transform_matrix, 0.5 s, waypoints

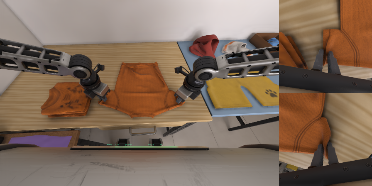R 330 -204 814, 0 0 -100, 65 -76 0, 13. L 337 188 814, 0 0 -100, -44 -90 0, 13. Base. Head 0 58. Camera 108 0 1233, 53 0 -85, 0 -100 0
right matrix: 0.761 0.649 0.005 0.330 0.649 -0.761 0.005 -0.204 0.007 -0.001 -1.000 0.814; gripper: 0.013
left matrix: 0.896 -0.444 0.003 0.337 -0.444 -0.896 -0.002 0.188 0.003 0.000 -1.000 0.814; gripper: 0.013
base: 0.000 0.000 0.000
head: 0.002 1.014

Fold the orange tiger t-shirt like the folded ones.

right matrix: 0.761 0.649 0.005 0.326 0.649 -0.761 0.005 -0.199 0.007 -0.001 -1.000 0.813; gripper: 0.007
left matrix: 0.896 -0.444 -0.006 0.334 -0.444 -0.896 -0.002 0.183 -0.004 0.004 -1.000 0.813; gripper: 0.007
head: 0.002 1.012
